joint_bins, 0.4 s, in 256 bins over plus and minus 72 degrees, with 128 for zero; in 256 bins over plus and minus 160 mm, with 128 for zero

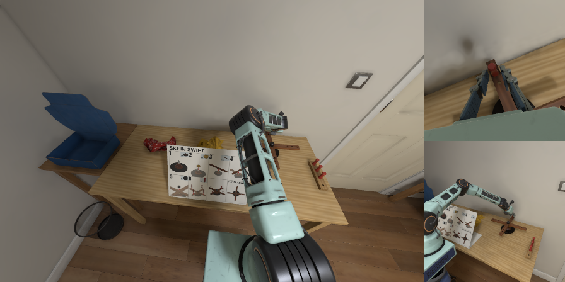R joints -16 77 -54 76 -66 -35 105, 791 -177 105, 66 -12 -74, -16 -99 1, 34. Torso joints 392. Base. Camera 0 144 779, 68 8 -73, 11 -99 0

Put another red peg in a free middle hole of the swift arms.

123 118 123 146 128 123 123 68 128 128 128 128
